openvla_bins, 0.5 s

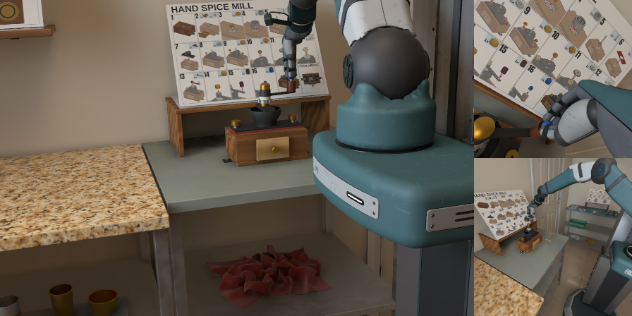R 141 -225 1541, 1 96 29, -4 -29 96, 7, tips 16 35 124, 22 56 125, 4 58 125. Base. Camera 1273, -5 -96 -28

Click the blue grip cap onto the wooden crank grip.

131 135 133 128 130 128 0 128 128 128 128 129 129 128 128 128 128 128 128
